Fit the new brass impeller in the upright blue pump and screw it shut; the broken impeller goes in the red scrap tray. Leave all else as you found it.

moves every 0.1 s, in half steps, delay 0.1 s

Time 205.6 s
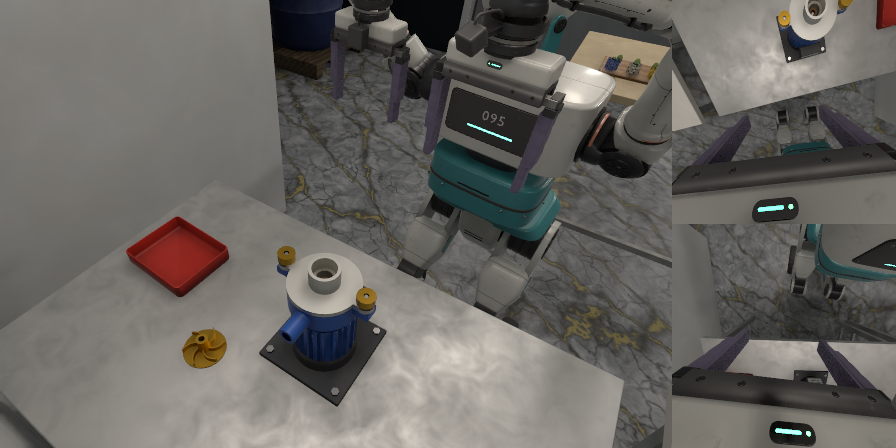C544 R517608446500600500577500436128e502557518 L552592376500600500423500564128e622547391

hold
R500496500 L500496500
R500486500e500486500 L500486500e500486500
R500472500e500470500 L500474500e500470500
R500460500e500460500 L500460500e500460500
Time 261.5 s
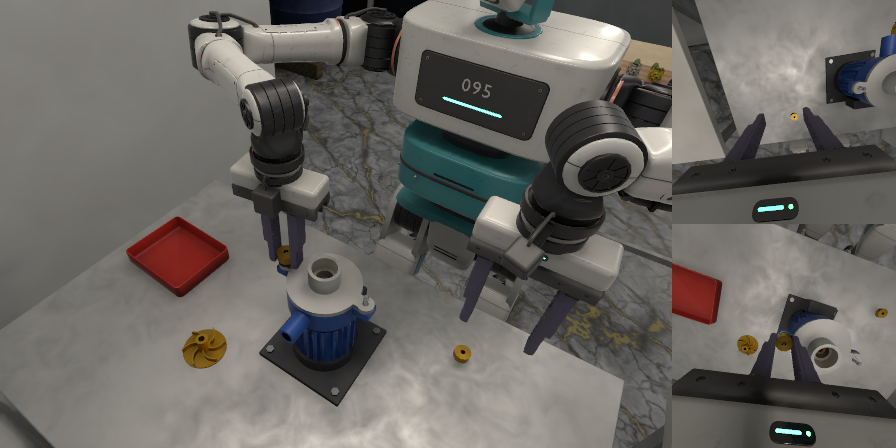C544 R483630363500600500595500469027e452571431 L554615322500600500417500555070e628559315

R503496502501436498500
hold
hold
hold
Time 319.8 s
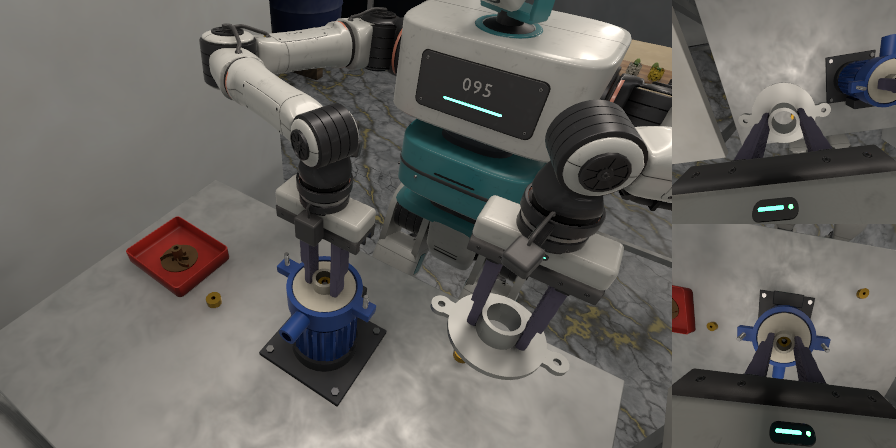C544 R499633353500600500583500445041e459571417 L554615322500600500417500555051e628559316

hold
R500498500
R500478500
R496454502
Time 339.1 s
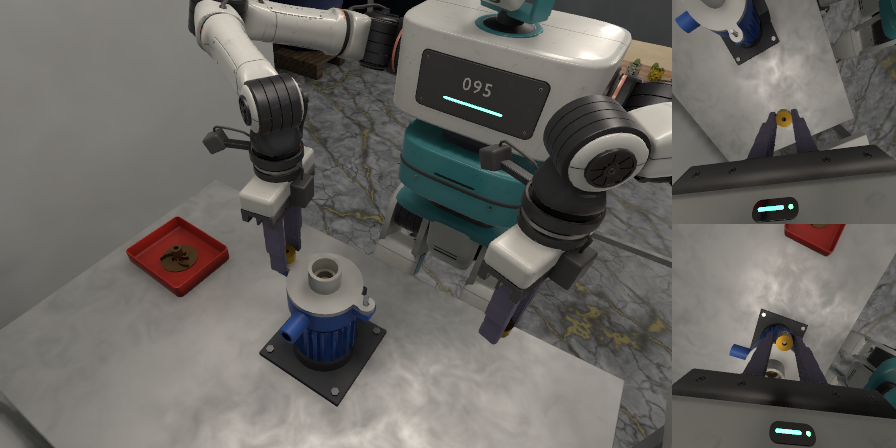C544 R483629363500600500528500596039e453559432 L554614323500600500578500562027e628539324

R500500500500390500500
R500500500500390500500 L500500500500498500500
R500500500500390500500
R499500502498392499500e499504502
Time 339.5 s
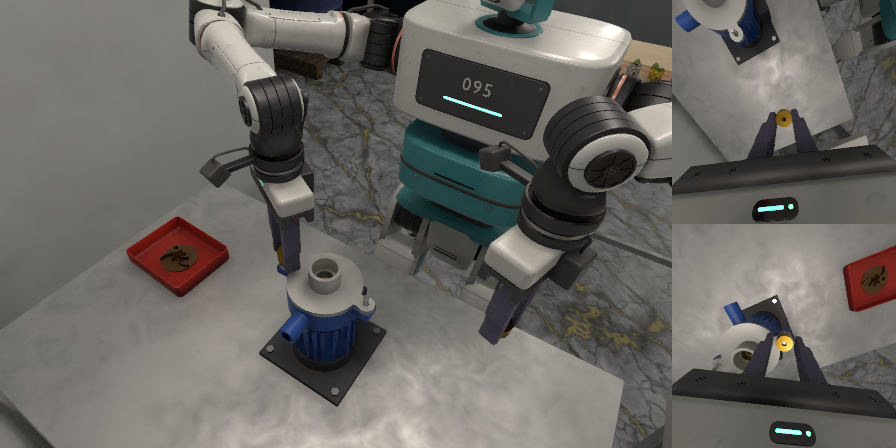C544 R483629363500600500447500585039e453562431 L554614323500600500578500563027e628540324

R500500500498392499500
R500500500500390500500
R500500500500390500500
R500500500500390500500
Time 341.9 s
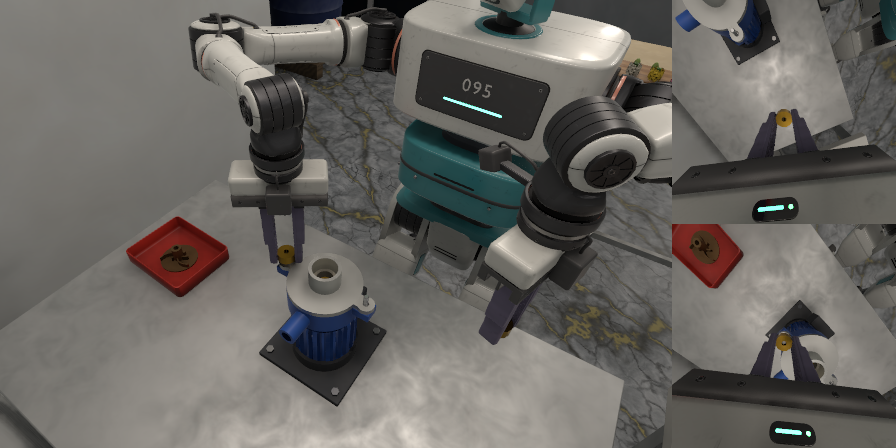C544 R483629363500600500600500505027e452572430 L554614323500600500578500563027e628540324

hold
R500500500500546500500e500488504
R500500500500592500500
R500500500500608500500
R500500500500610500500
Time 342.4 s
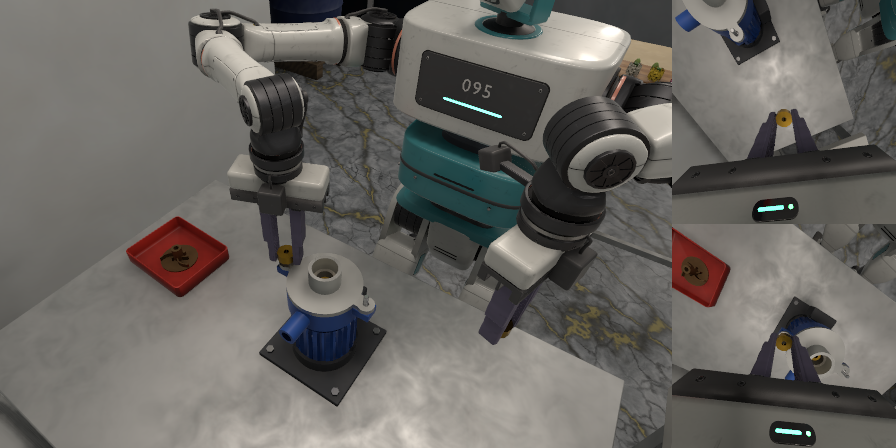C544 R483629363500600500596500471027e452570431 L554614323500600500578500563027e628540324

R500500500500610500500
R500500500500610500500
R500500500500610500500
R500500500500608500500e501486503
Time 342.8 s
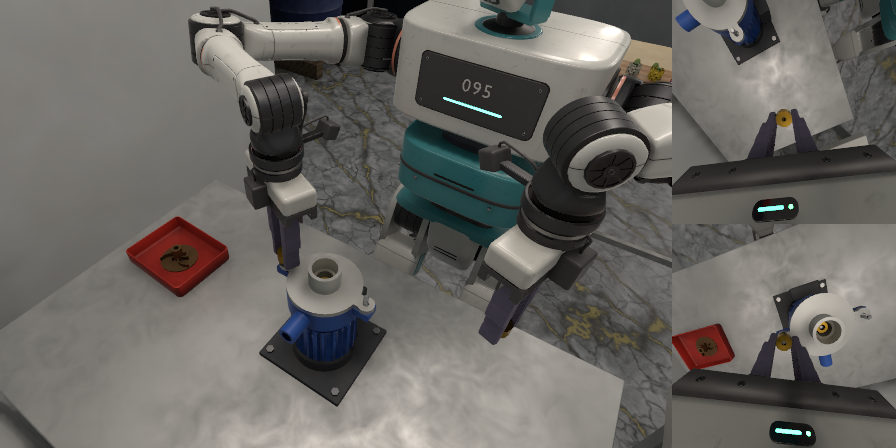C544 R483629363500600500542500409027e452570431 L553614323500600500578500563027e628540324

R500500500500608500500
R500500500500610500500
R500500500500610500500
R500500500500610500500
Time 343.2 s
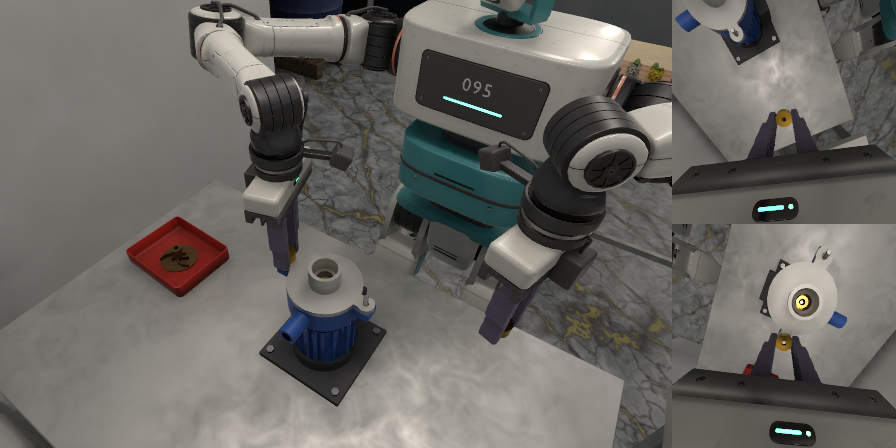C544 R483629363500600500461500408027e452567431 L554614323500600500578500563027e628540324

R500500500500610500500
R500500500500610500500
R500500500500608500500e502488501
R500500500500608500500
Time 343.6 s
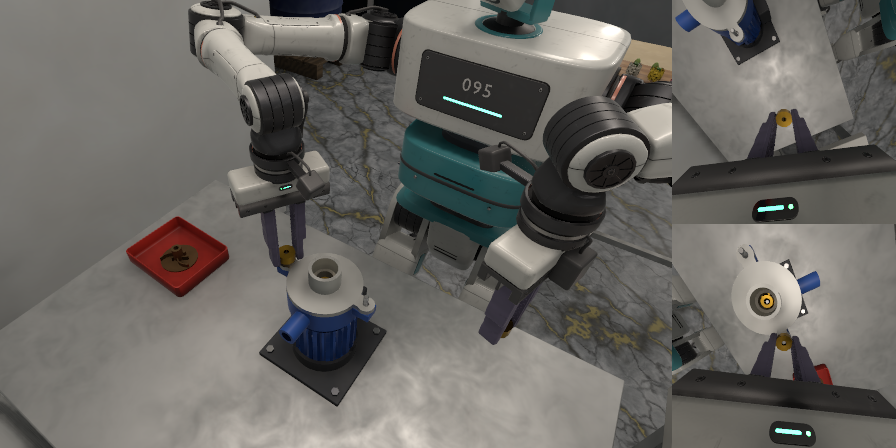C544 R483629363500600500405500467027e452566431 L554614323500600500578500563027e628540324

R498500499501610498500
R498500499501610498500
R498500499500610500500e502484504
R498500499500610500500
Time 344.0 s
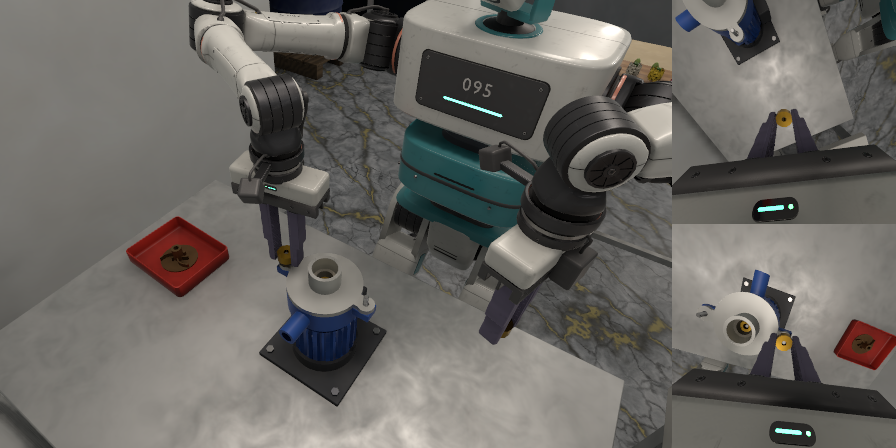C544 R483629363500600500412500548027e452564432 L554614323500600500578500563027e628540324

R498500499500610500500
R498500499500610500500
R498500499500610500500
R498500499500610500500
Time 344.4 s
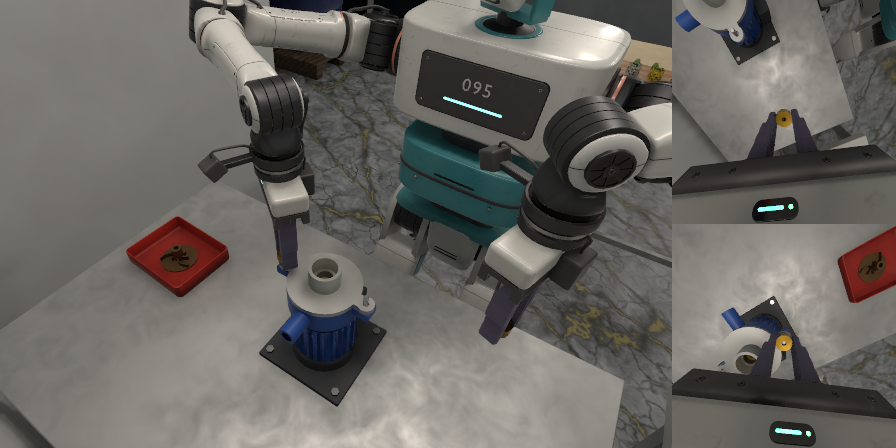C544 R483629363500600500477500597027e453561432 L554614323500600500578500563027e628540324

R498500499500610500500
R498500499500602500512e504484500
R498500499500562500500
R498500499500522500500
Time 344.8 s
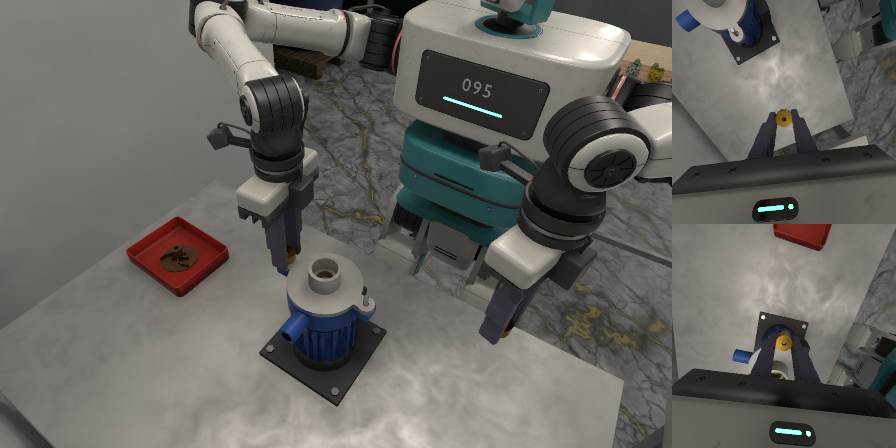C544 R483629363500600500555500583027e454559432 L554614323500600500578500563027e628540324

hold
R500500500
hold
R502500501500490500500
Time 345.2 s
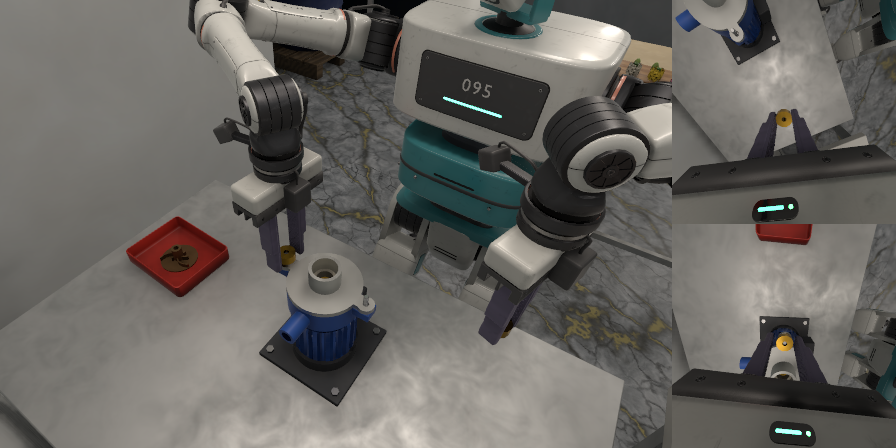C544 R483629363500600500563500577039e454558432 L553614322500600500578500563027e628540324

R500500500500452500500
R500500500500412500500
R500502500500394500500
R500502500500392500500
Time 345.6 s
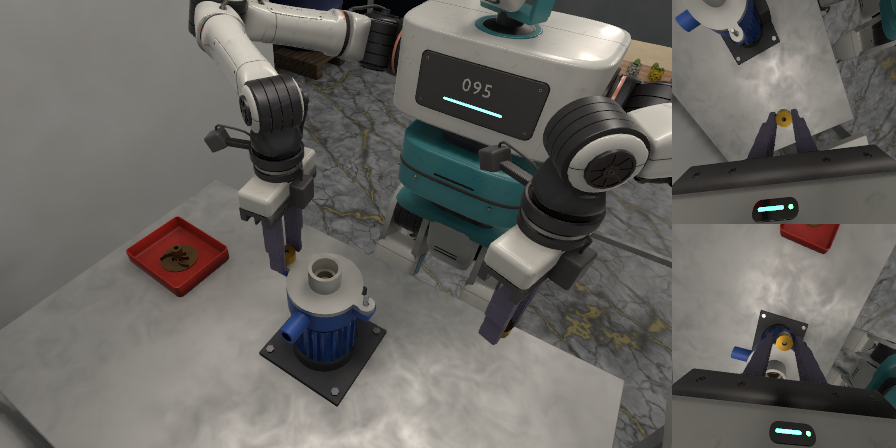C544 R483629363500600500532500595039e453560432 L553614323500600500578500563027e628540324

R499500502500392500500
R500500500500390500500e498506499
R500500500500390500500
R500500500500390500500
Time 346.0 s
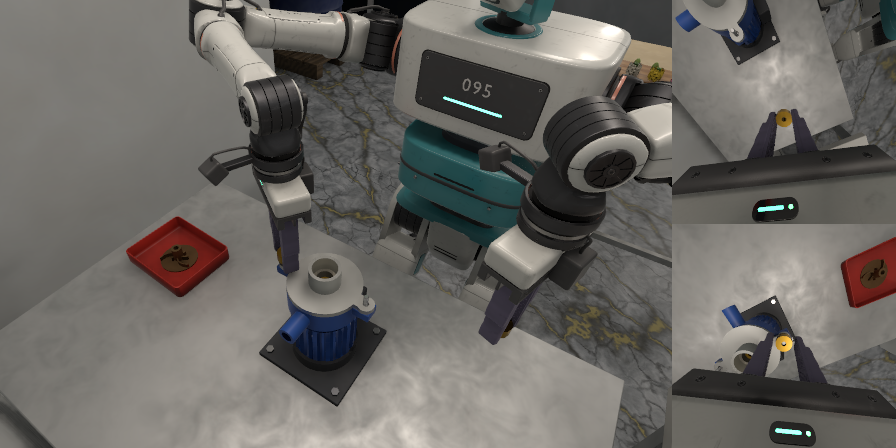C544 R483629363500600500452500588039e453563432 L553614323500600500578500563027e628540324

R500500500500390500500
R500500500498392499500
R500500500498392499500
R500500500500390500500e500502500
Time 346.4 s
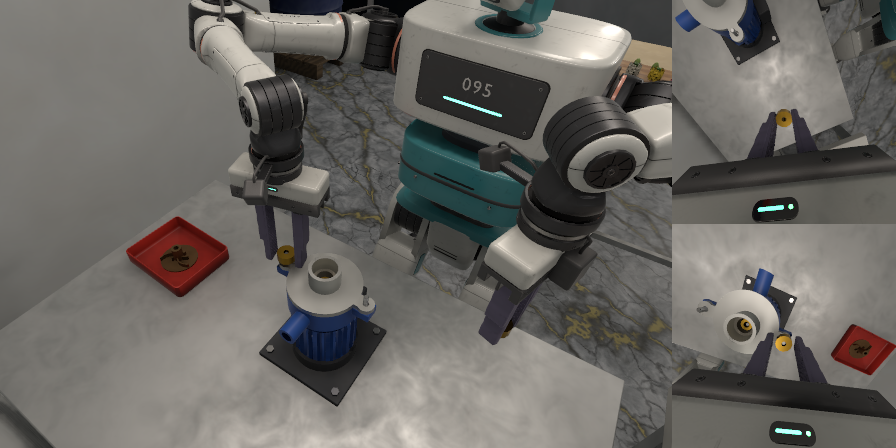C544 R483629363500600500403500523039e452565431 L554614322500600500578500563027e628540324

R500500500500390500500
R500500500500392500500
R500500500500392500500
R500500500500390500500
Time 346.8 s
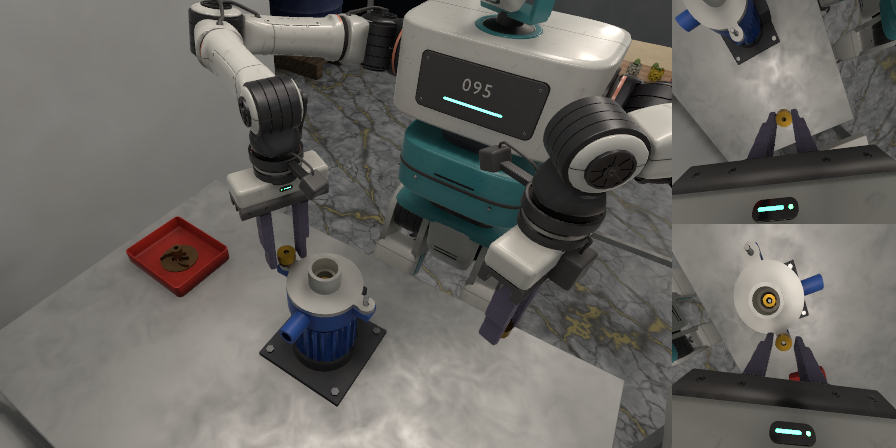C544 R483629363500600500418500443039e452567431 L554614322500600500578500563027e628540324

R500500500500390500500
R500500500500390500500
R500500500500390500500e500500500
R500500500500392500500
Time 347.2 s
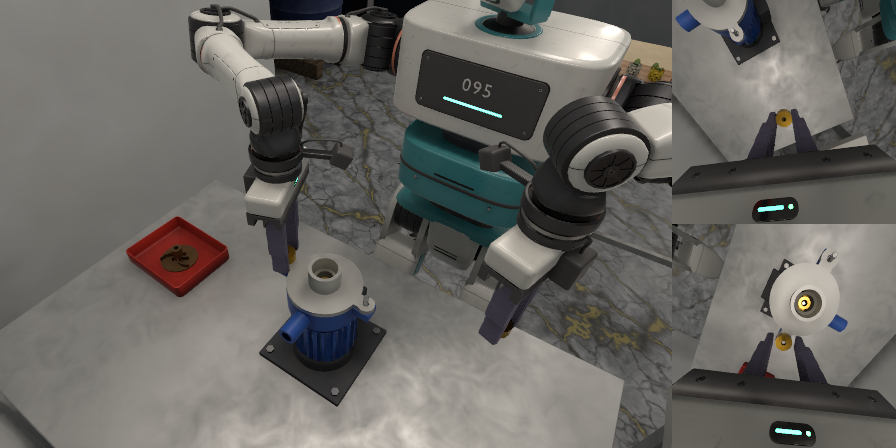C544 R483629363500600500488500401039e452569431 L553614322500600500578500563027e628540324

R500500500500392500500
R500500500500390500500
R500500500500390500500
R502500501500390500500
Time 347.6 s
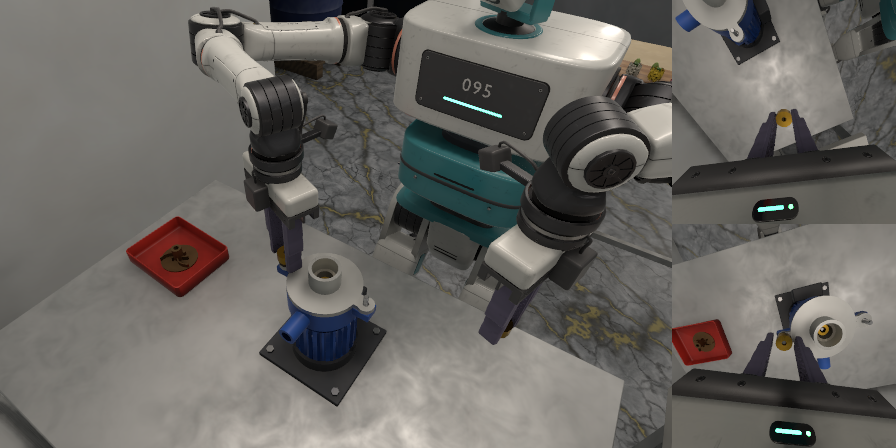C544 R483629363500600500565500424039e452570431 L553614323500600500578500563027e628540324

R502500501500390500500
R500500500500398500461e500500500
R498500499500432500500
R500500500500468500500
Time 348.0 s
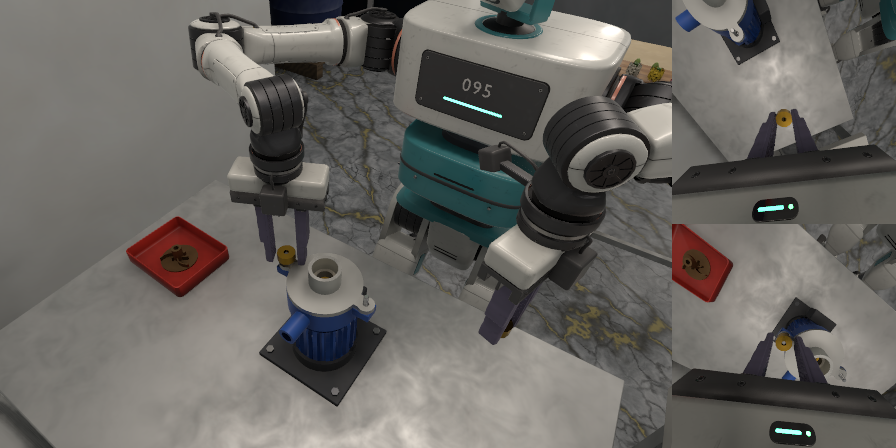C544 R483629363500600500600500496039e452571431 L553614323500600500578500563027e628540324

R500500500
hold
hold
hold
hold
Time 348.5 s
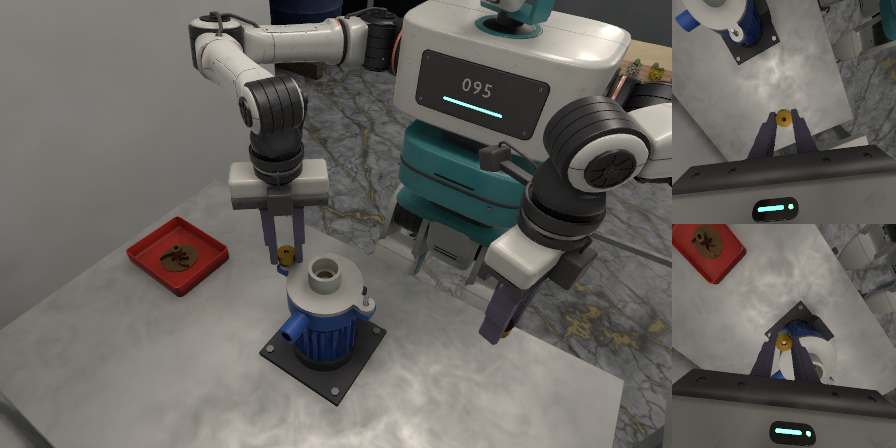C544 R483629363500600500599500510027e452571430 L554614323500600500578500563027e628540324

R500500500500546500500
R500500500500592500500
R500500500500608500500
R500500500500610500500
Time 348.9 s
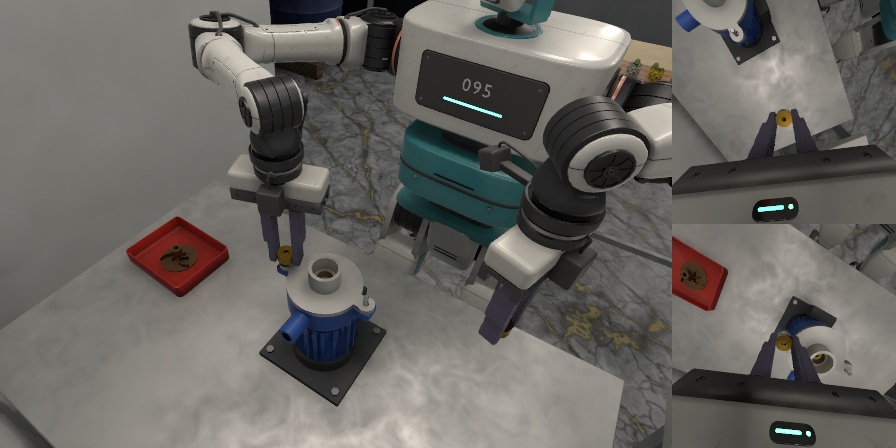C544 R483629363500600500594500466027e452571431 L553614323500600500578500563027e628540324

R500500500500610500500e501488503
R500500500500610500500
R500500500500610500500
R500500500500608500500
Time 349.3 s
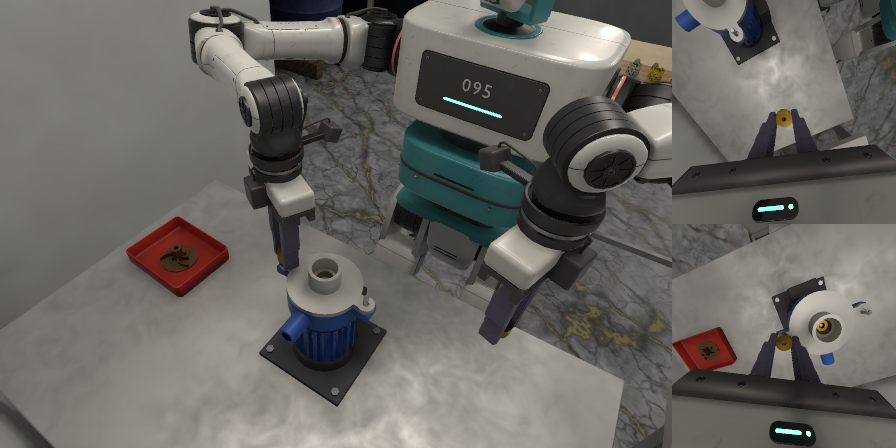C544 R483629363500600500537500407027e452569431 L553614323500600500578500563027e628540324

R500500500500608500500
R500500500500610500500
R500500500500610500500e502486501
R500500500500610500500
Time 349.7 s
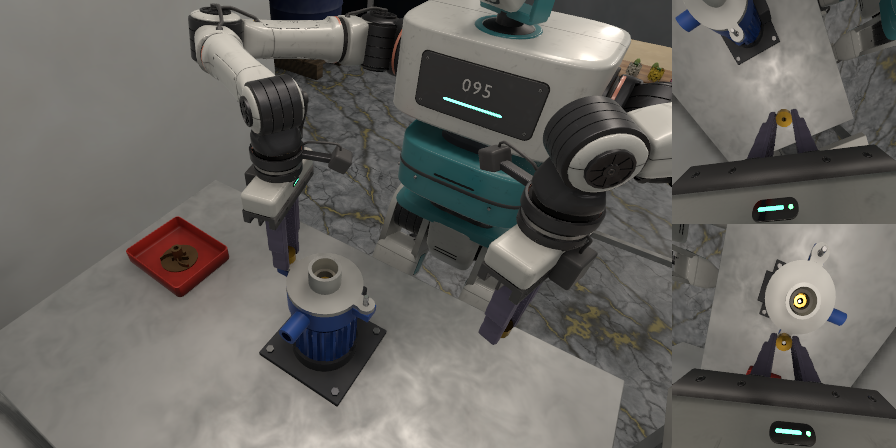C544 R483629363500600500456500410027e452569431 L553614323500600500578500563027e628540324

R500500500501610498500
R500500500501610498500
R501500498501610498500
R501500498501608498500
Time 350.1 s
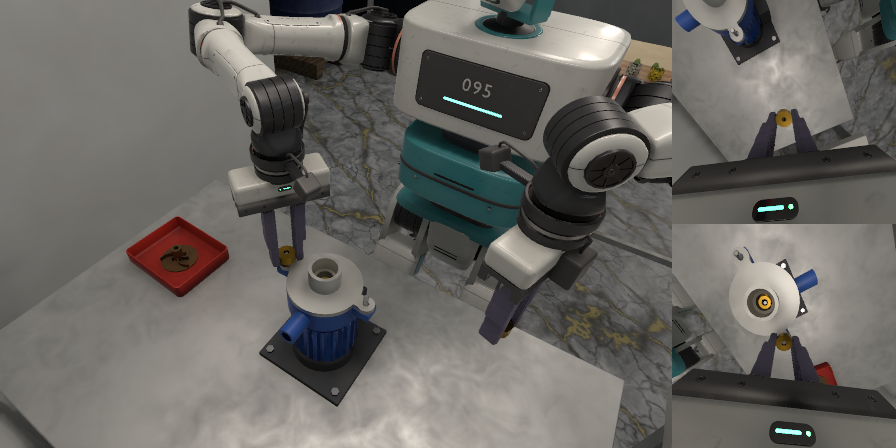C544 R483629363500600500404500472027e452566431 L554614323500600500578500563027e628540324

R498500499500608500500e502488501
R498500499500610500500
R498500499500610500500
R498500499500610500500
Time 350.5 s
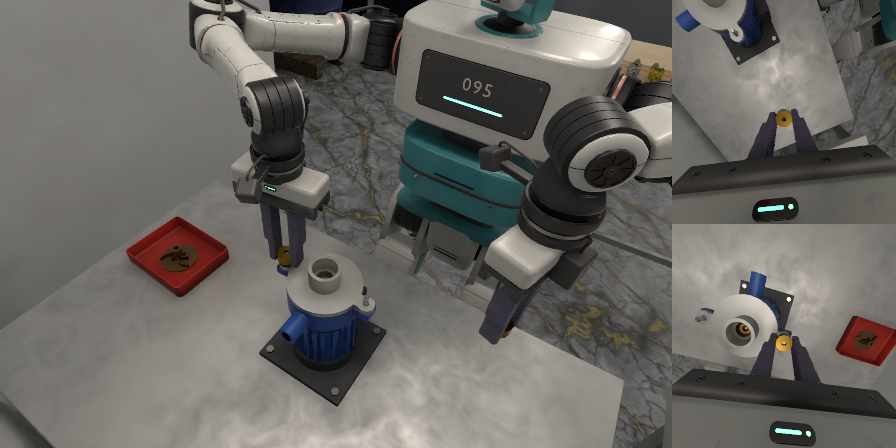C544 R483629363500600500415500553027e452564432 L554614323500600500578500563027e628540324

R498500499500610500500e502484504
R498500499500610500500
R498500499500610500500
R498500499500610500500
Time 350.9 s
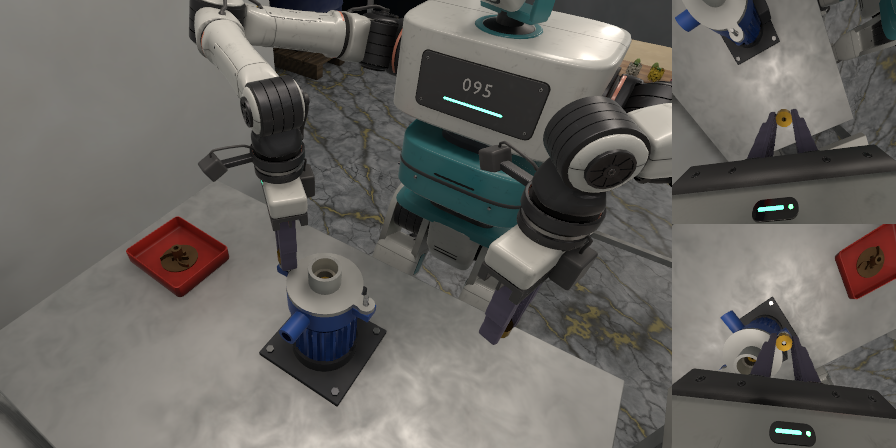C544 R483629363500600500482500598027e453562432 L554614323500600500578500563027e628540324

R498500499500610500500
R498500499500602500512
R498500499500562500500
R498500499500522500500
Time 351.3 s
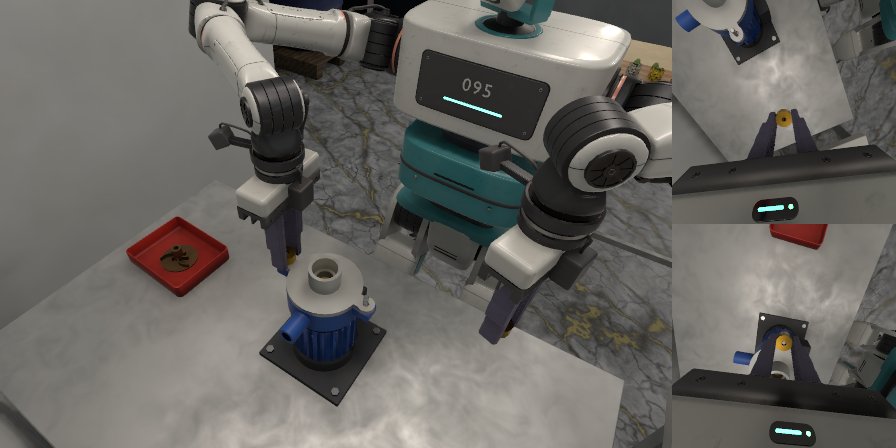C544 R483630363500600500556500583027e453560432 L554614323500600500578500563027e628540324

hold
hold
hold
R502500501500492500500
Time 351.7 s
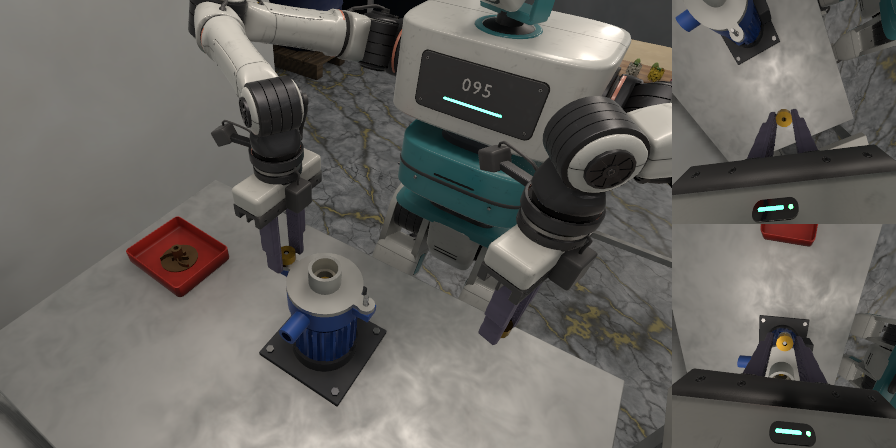C544 R483629363500600500559500581039e453560432 L553614322500600500578500563027e628540324

R502500501500456500500
R500500500500418500500e498502503
R499500502500402500500
R500500500500400500500
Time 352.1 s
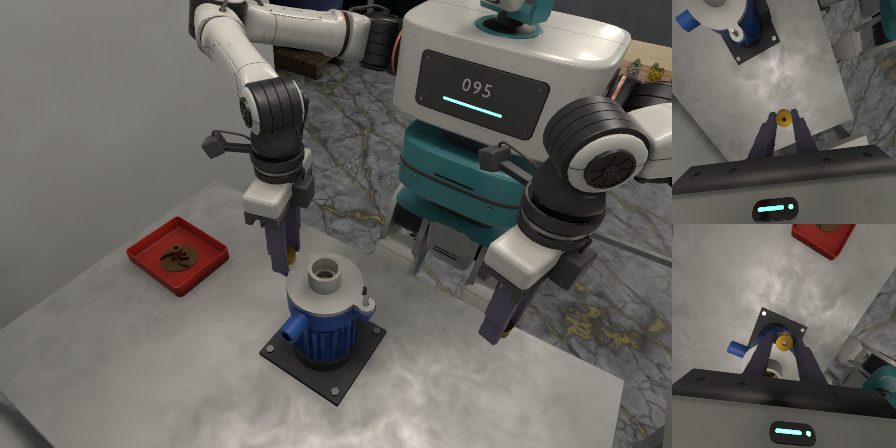C544 R483630363500600500521500598039e453560432 L553614322500600500578500563027e628540324

R500500500500400500500
R500500500500398500500
R500500500500398500500
R500500500500400500500
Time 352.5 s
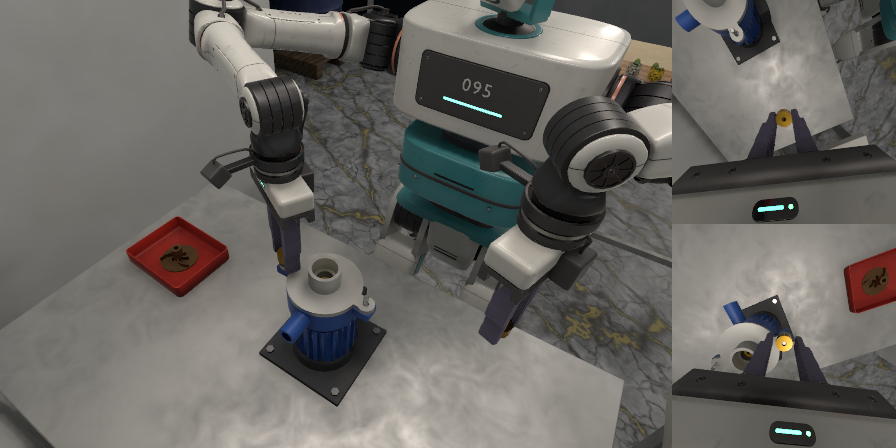C544 R483629363500600500446500584039e453563432 L553614323500600500578500563027e628540324

R500500500500400500500
R500500500500398500500e499502502
R500500500500398500500
R500500500500400500500
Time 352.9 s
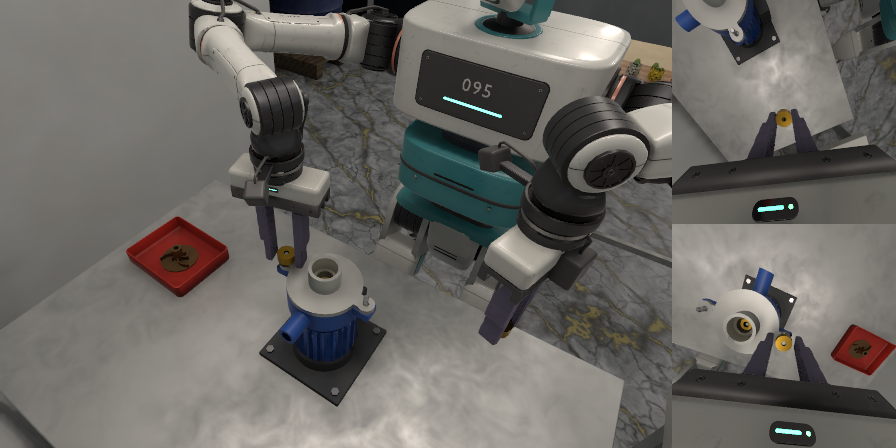C544 R483629363500600500403500523039e452565431 L553614323500600500578500563027e628540324

R500500500500400500500
R500500500498398499500
R500500500498398499500
R500502500500400500500
